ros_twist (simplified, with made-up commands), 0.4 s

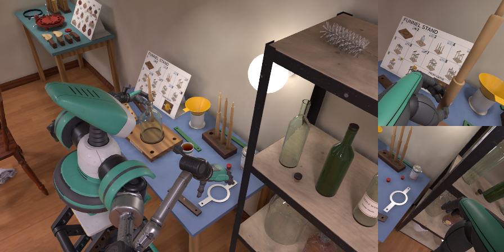R 297 -360 1124, 0 0 -100, 100 -1 0, 96, tips 15 -12 123, 21 106 124, 4 106 125, -13 107 122, -28 104 102. L 535 449 899, 57 -56 -59, -71 -70 -2, 15, tips 14 -32 124, 24 -62 125, 6 -61 125, -10 -43 56, -22 -42 51. Base. Camera -221 -877 2045, 47 59 -66, 79 -62 1

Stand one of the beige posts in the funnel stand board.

right_twist: {linear: {x: 0.000, y: 0.000, z: 0.000}, angular: {x: 0.00, y: 0.00, z: 0.00}}
right_gripper: {position: 0.096}
right_thumb: {thumb_x: 0.000, thumb_y: 0.000, thumb_z: 0.000}
right_index: {index_x: 0.000, index_y: 0.000, index_z: 0.000}
right_middle: {middle_x: 0.000, middle_y: 0.000, middle_z: 0.000}
right_ring: {ring_x: 0.000, ring_y: 0.000, ring_z: 0.000}
right_little: {little_x: 0.000, little_y: 0.000, little_z: 0.000}
left_twist: {linear: {x: 0.000, y: 0.001, z: -0.009}, angular: {x: 0.00, y: 0.00, z: 0.00}}
left_gripper: {position: 0.000}
left_thumb: {thumb_x: 0.000, thumb_y: 0.000, thumb_z: 0.000}
left_index: {index_x: 0.000, index_y: 0.000, index_z: 0.000}
left_middle: {middle_x: 0.000, middle_y: 0.000, middle_z: 0.000}
left_ring: {ring_x: 0.000, ring_y: 0.000, ring_z: 0.000}
left_little: {little_x: 0.000, little_y: 0.000, little_z: 0.000}
cmd_vel: {linear: {x: 0.000, y: 0.000}, angular: {z: 0.000}}
